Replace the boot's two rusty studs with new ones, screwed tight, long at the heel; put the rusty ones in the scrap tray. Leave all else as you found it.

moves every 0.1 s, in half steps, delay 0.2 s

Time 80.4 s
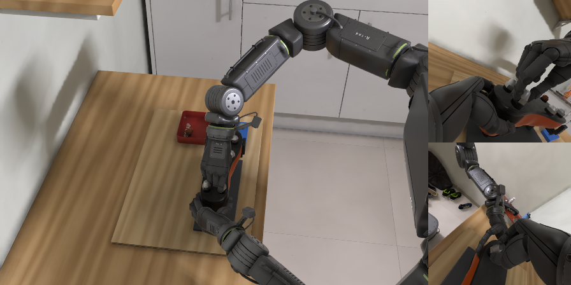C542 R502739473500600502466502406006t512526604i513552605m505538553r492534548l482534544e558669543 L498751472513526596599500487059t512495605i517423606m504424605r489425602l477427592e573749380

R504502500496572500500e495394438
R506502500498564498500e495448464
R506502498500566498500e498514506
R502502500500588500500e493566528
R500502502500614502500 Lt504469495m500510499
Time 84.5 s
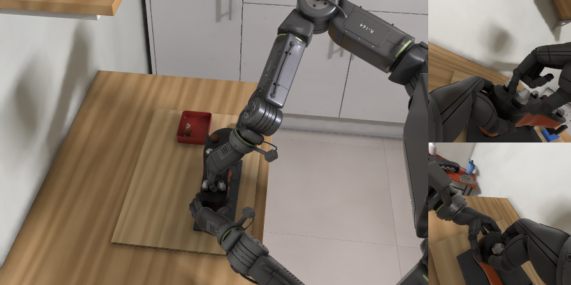C542 R503740473501600501413502451015t512520604i513559605m505536562r492534555l482533550e558660541 L498751472513526596599500487059t513495605i517423606m503424605r489426602l477427592e573749380

R496496498498408502500e505592532
R500498500498400500500
R502498502498388500500 Lt500469495i501516500
R502498502496378500500
R504498498496376500500
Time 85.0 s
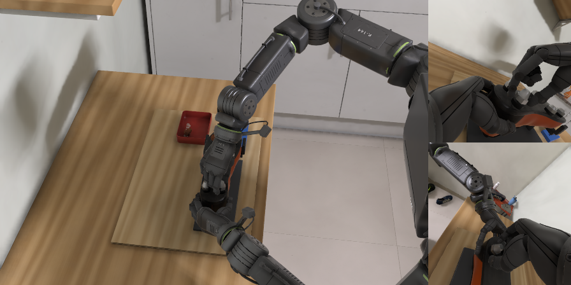C542 R502739474501600502476502403015t512520604i513559605m505536562r492534555l482533550e558675545 L498751472513526596599500487059t513495605i518423606m503424605r489426602l477427592e573749380

R504498496496392500500t500504500i500494499
R504498496498420500500t500500501i499499500
Rt500504500i500495500
R502498500502492502500t500504500i500496500
R502498500502530502500t500505500e509488518
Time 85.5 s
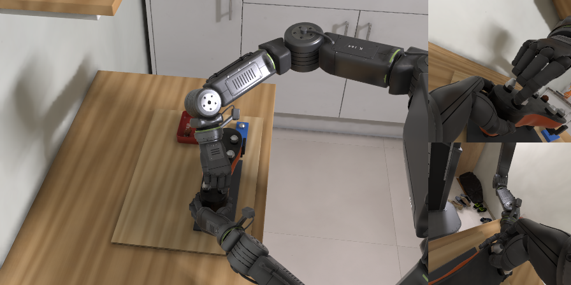C542 R502739473501600499537499407012t512522605i513556605m505536562r492534555l482533550e551685534 L498751472513526596599500487059t513495605i518423606m504424605r490426602l477427592e574749380

R502498500502564500500t501506498i501494498m500500499
R502500502500598500500t501511497i502488496m500500498r500500498l500500498
R502500502500618500500t502517494i503482493m500500497l501500498e544456560
R502498502500620502500m500500497r500500497
R504498500498614502500t502516494i503481493m500500497l501500498e521418519
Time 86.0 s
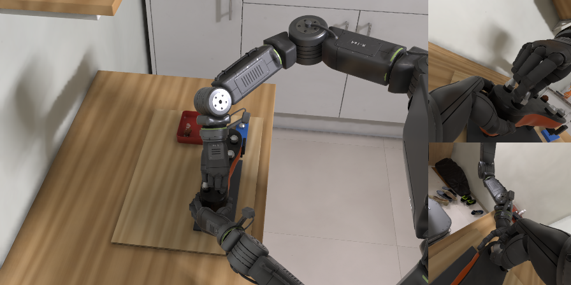C542 R502740473501600501489501401005t513527604i513553605m505536560r492534554l482533548e557680543 L498751472513526596599500487059t513495605i518423606m504424605r490426602l477427592e573750380

R504498498498606502500m500500497r500500498e512432504
R506498498498602502500i502482493r500500498l500500498e506476502
R504498498498604500500m500500497r500500498l500500498
R500498498498616502500
R500498500500628502500m500500498r500500498l500501498
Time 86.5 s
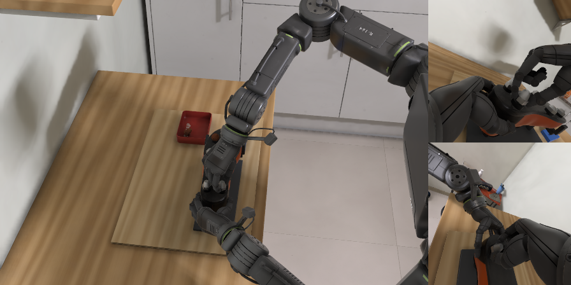C542 R502740473501600501421502439004t512528604i513553605m505536556r492533551l483533546e560670546 L498751472513526596599500487059t512495605i518423606m504424605r490426602l477427592e573749380

R500496498500636504500e452502438
R500498498500640502500m500501498r499501498e440462401
R500498498502640502500e437428369
R500498500504640502500e446414350
R502496500504640500500e461414336
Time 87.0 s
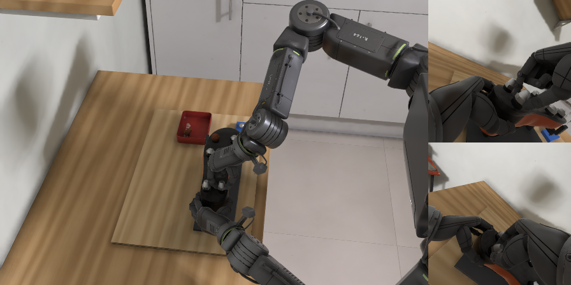C542 R502740473501600498405502532005t512527604i513552605m506537553r492534548l482534544e550667532 L498751472513526596599500487059t512495605i518423606m504424605r490425602l477427592e573749380

R502496502504640500500t503517494i503484494r500501499l500501499e477426335
R502496500502624500500e488448355
R502496500502600500500t503515496i502487496e497468384
R502496500502564500500t501506499i500495499
R502498500500528500500t500500499i499501500r500499501l500499501
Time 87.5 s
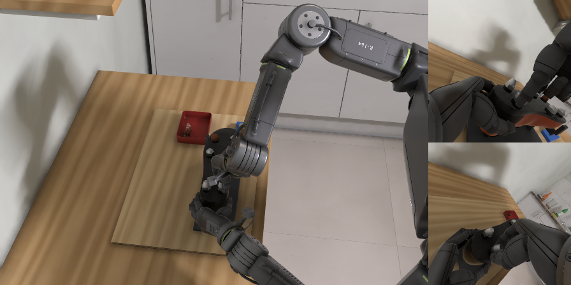C542 R502740473500600500471500596006t512526604i514551605m506537553r492535547l482535543e545653501 L498751472513526596599500487059t513495605i518423606m504424605r490425602l477427592e573749380

R502498500500488500500t500499500
R502498502500454500500t501499500i500502500 Lt502469495i499516499
R504498502500416500500t501498500i500502500e512478545
R504498502500388498500t501498500i500503500e515482575
R504498500500370498500e517504617
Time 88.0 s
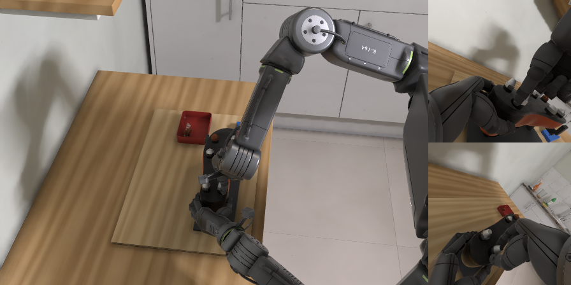C542 R502740473500600500461500592010t512523604i513554605m506537553r492534548l482534544e546650500 L498751472513526596599500487059t513495605i517423605m504424605r489426602l477427592e573749380

R504500500498362500500e520534643
R504500500498360500500t499500499e530558659
R504498500498360502500i500501500m500500502r500500501l501500501e542564652
R504498502498362502500t500499500i500502500m500500505r500499502l500500502e549558630
R504498502498364502500r500501504l500499503e548544600
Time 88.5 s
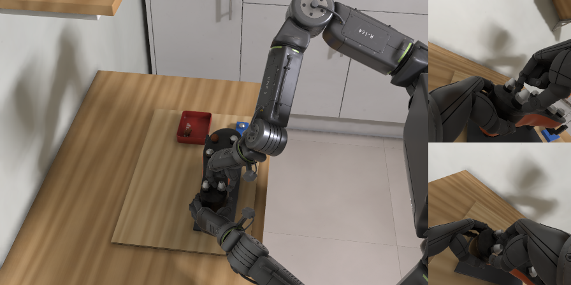C542 R502740473501600500401501516013t512521604i513556605m506537553r492534549l482534544e552656528 L498751472513526596599500487059t513495605i517423605m503424605r489426602l477427592e573749380

R502498502498376500500i500502500m500500505r500500503e535524563
R500498502498392500500m500500502r500500503l501499503
R498498500496406502500m500500502e509510516
R496496500496412502500m500500502r500500502
R498496500496410502500r500500502l500500501
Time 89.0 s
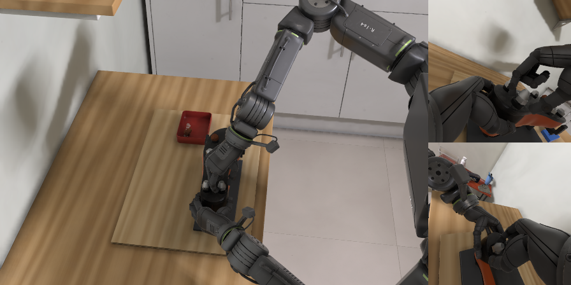C542 R502740473501600502425502433015t512520604i513559605m506537559r492533553l482532548e558660541 L498751472513526596599500487059t513495605i517423605m503424605r489426602l477427592e573749380

R500498500498404502500m500500502l500500501
R502498498498390500500
R504498498498378500500l500500501e464578460
R504498496496382500500m500500501
R504498496496400500500
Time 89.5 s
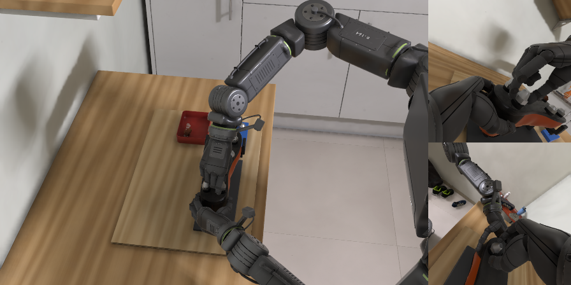C542 R502740474501600502490502400015t512520604i513559605m506537561r492533555l482532549e556677542 L498751472513526596599500487059t513495605i517423605m503424605r489426602l477427592e573749380

R504498498498436500500
R504498498500468500500
R502498500
hold
hold
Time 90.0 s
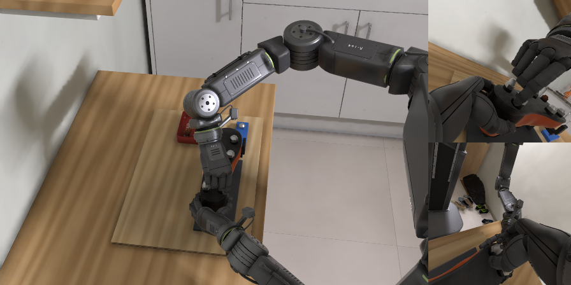C542 R502739473500600499536499407015t512520604i513559605m506537562r492533555l482532550e551682534 L498751472513526596599500487059t513495605i517423605m503424605r489426602l477427592e573749380

R502500498502502502500
R502500498502504502500t501504500i500496500
hold
R502500500500508500500t500504500e498492500
R502498498500526500500t500503500i500496500
R502498500500552500500t500503500
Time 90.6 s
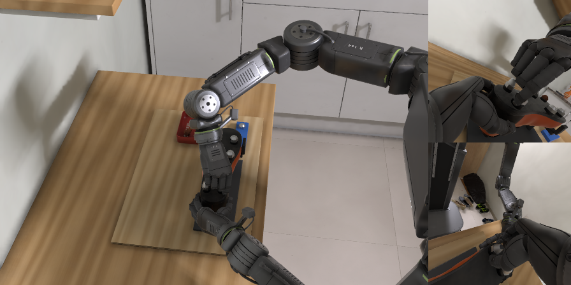C542 R502740473500600500535501406010t513523604i513556605m506537562r492533555l482532550e551682535 L498751472513526596599500487059t513495605i517423605m503424605r489426602l477427592e573749380

R502498500500586500500t500501500i500499500
R502500502500610502500t501508498i501493498m500500499r500500499l500501499e540454554
R502498500500616502500t501514496i502485495m500500497r500500498l501500498
R504496498498608502500t502517494i503482493r500500497e520408511
R504498498498598502500m500500497l501500498
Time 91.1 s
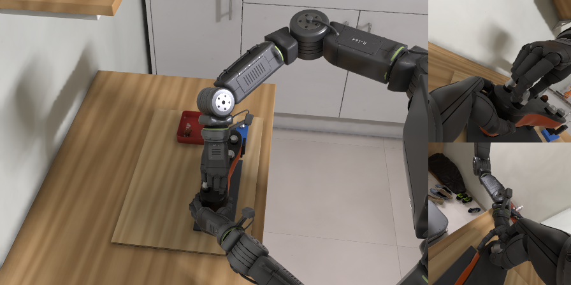C542 R502740473500600502482502402007t513526604i513554605m506537562r492533555l482533549e557674543 L498751472513526596599500487059t513495605i517423605m503424605r489426602l477427592e573749380

R504498498498590500500t502517494i503482494m500500497r500500498l501500498e501420476
R506498498498586498500r500500498e498472488
R504498498498584500500i502482493m500500497r500500498l500500498
R500498500500598502500
R498496500500618502500t504517494m500500498r500500498l500500498
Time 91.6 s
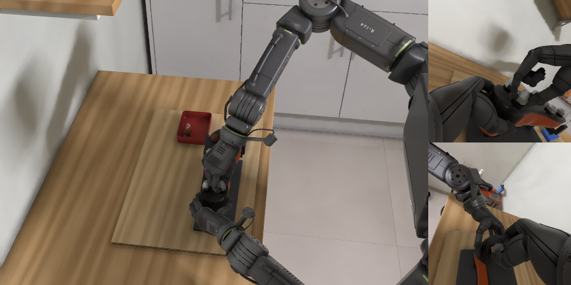C542 R502740473502600501423502436005t512527604i514553605m506537557r492533551l483533546e558661542 L498751472513526596599500487059t513496605i517423605m503424605r489426602l477427592e573749380

R498496498500634502500m500500498r500500498l500501498e458524448
R500496498500640502500e447504416
R502498496502640502500e445468384
R502498498504640500500m500501498r500501499l500501499e452440356 Lt500469495i500516500
R502498498504640500500e464428338
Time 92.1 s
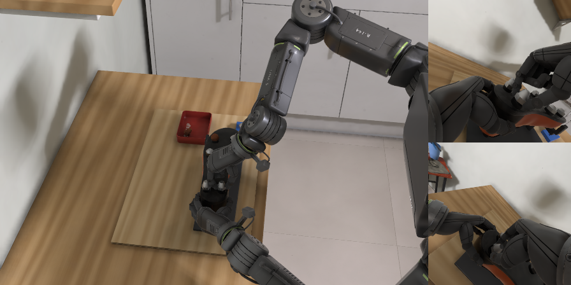C542 R502740473502600499402502521005t513527604i513552605m506537554r492533549l482534544e550663530 L498751472513526596599500487059t513495605i517423605m503424605r489426602l477427592e573749380

R502496500504642500500e477442337
R502496500504626502500e488464361
R502496498502602500500t503516495i503485495r499501500l500501500e492488398
R502496498500566500500t501508498i501493498
Rt500500499i500501500r500499500l500499500
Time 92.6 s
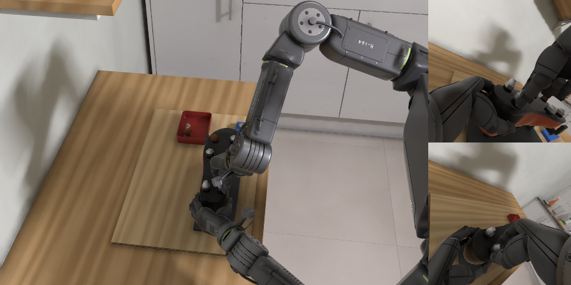C542 R502740473500600499464501593006t512526604i513552605m506538552r492534548l482534543e545652500 L498751472513526596599500487059t513495605i517423605m503424605r489425602l477427592e573749380

R504498500500496498500t501499500r501499500l500499500
R504498500500462498500t501499500i500501500
R504498500500424500500t501499500i500502500
R504498500500392500500t501497500i500504500e515478565
R504500500500372500500t501497500i500503500e516502607
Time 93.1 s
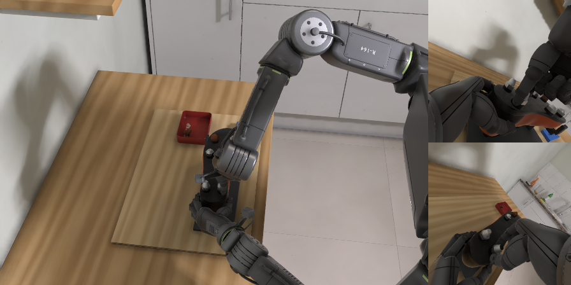C542 R502740473500600499471501596010t512524604i513554605m506538552r492534548l482534543e546650500 L498751472513526596599500487059t513495605i517423605m503424605r489426602l477427592e573749380

R504500500500364498500e518530637
R504500500498362500500i500501500m500499504r500500502l501499503e528554655
R502498500498362500500t500499500i500501500m500499505r499500504l500499503e540564656
R502498502498360502500i500502500l500501504
R502498502498362502500m499500505r500499503l500500504e548546606
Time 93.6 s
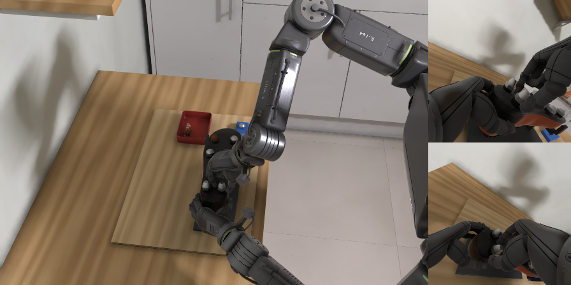C542 R502740473502600500405502531014t513521604i513557605m506537554r493534549l482533544e551655526 L498751472513526596599500487059t513495605i517423605m503424605r489425602l477427592e573749380

R502498502498372502500r500500502e539532574
R502498502498388500500m500500504r500500502
R500498502498402502500m500500502e511510518
R496496500498408502500r500500502l500500501e507552526
R496496498496408502500m500500501
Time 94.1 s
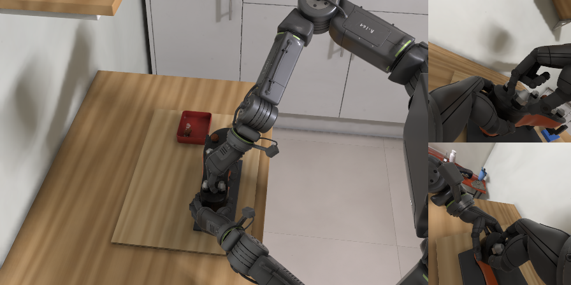C542 R503740473502600502420503440015t512520604i513559605m505537561r492533553l482533549e558660541 L498751472513526596599500487059t512495605i517423605m503424605r489425602l477427592e573749380

R500498500498402500500
R502500502498388500500m500500501
R504498500498376500500t500501500
R504498496496382500500i500499500
R504498496496400500500t501507499i501493499m500500499r500501499l500500499
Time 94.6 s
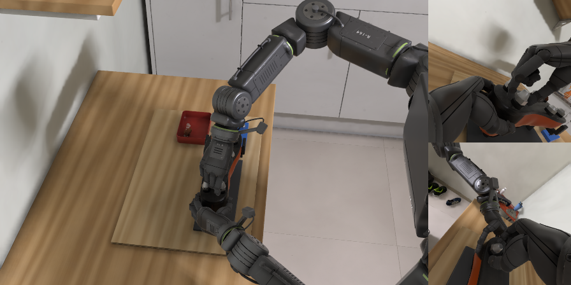C542 R502740473500600502481502402015t512520604i513559605m505537562r492533555l482533550e556679542 L498751472513526596599500487059t512495605i517423605m503424605r489425602l477427592e573749380

R504498496498436500500t500503500i500497500m500500501r500500501l501500500
R502498498500470500500t500503500i500497500
R502498500502510500500t499502501i499498501m500500501e504492504
R502500500502544500500i500497500
R502500502502582500500t500501500i500498500 Lt502470495m500510499
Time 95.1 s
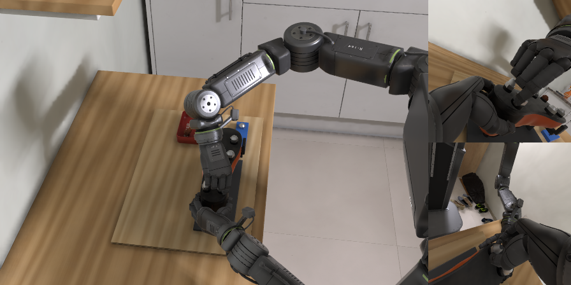C542 R502740473500600500535500406009t513524604i513555605m505537563r492533556l483533550e551684535 L498751472513526596599500487059t512495605i517423605m503424605r489425602l477427592e573749380

R502500502500610500500t501509497i501491497m500500498r500501498l500500499e542458558 Le498500502
R502498500500618502500t502516494i502484494m500500497r500500497l500500498
R502498500498614502500t503518494i503481493
R504498498498606502500t502517494m500500497r500500498l500500498
R506498498498598500500m500500497r500500498l500500498e506444496
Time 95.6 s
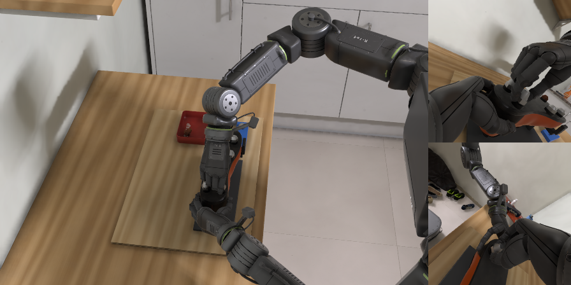C542 R502740473500600502470502405005t512527604i513553605m505537561r492534554l483533548e558674545 L498751472513526596599500487059t513495605i517423605m503424605r489426602l477427592e573749380

R506498496498596500500r500500498e502490500
R504498498498600500500m500500497r500500498l500500498
R500496500500614502500
R498496500500628502500t505517494m500500497r500500498l500501498e464520457
R498496498500636504500e451498430
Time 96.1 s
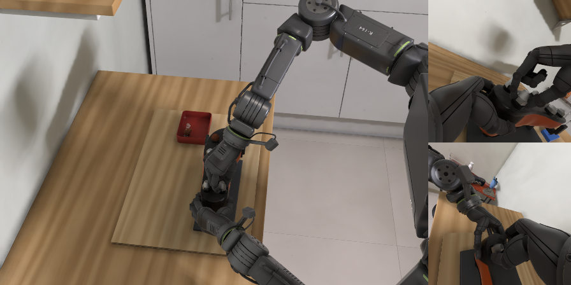C542 R502740473502600501413502450005t511527604i514553605m505537557r492533551l482533546e558670544 L498751472513526596599500487059t513496604i518423605m503424605r489426602l477427592e574749380

R500496496502640502500m500500498r500501498l500501498e440462394
R502498496502640502500e441436368
R502498498504642500500e450424348
R502496500504642500500m500501499r499501499l500501499e464426340
R502496500504636500500e480436343
